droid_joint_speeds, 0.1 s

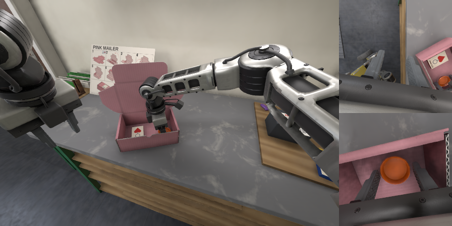R joints 98 11 -114 77 -81 79 -26, 490 -66 820, 0 -17 -99, -100 1 0, 65. L joints 112 49 -92 123 -81 101 -60, 371 193 989, 15 16 -98, 73 -68 0, 44. Torso joints 333. Base. Head -11 39. Camera 124 -17 1217, 76 -15 -63, -20 -98 0

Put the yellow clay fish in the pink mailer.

[0.18, 0.05, 0.11, 0.08, 0.11, 0.17, -0.02, 0.41, 0.00, 0.00, 0.00, 0.01, 0.00, 0.00, 0.00, 0.60, 0.000, 0.000, 0.000, 0.00, 0.00, 0.00]
